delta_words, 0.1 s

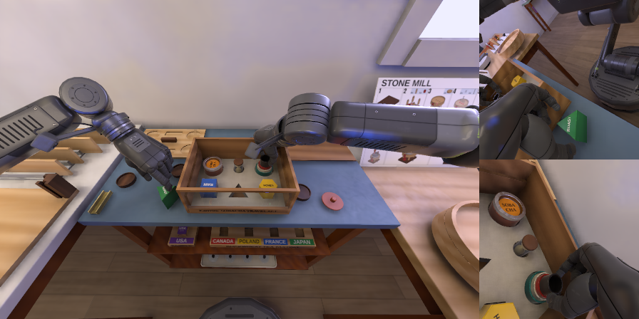R 82 345 343, 15 98 10, -49 -1 87, 16, tips 15 25 124, 15 67 125, 6 45 63, -10 42 56, -22 42 51. L -214 343 249, 0 100 0, -89 0 45, 38, tips 15 -10 124, 15 -84 125, 7 -44 74, -10 -40 66, -22 -39 60. Base. Head 0 32. Camera 430, 0 72 70, 100 0 0

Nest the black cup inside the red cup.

R down 6 close 15t501513497i502487497m500500500r500500500l500500500 L right 0 open 1t500501500i500500500m500500499r500500500l500500500 B500500500 E500500
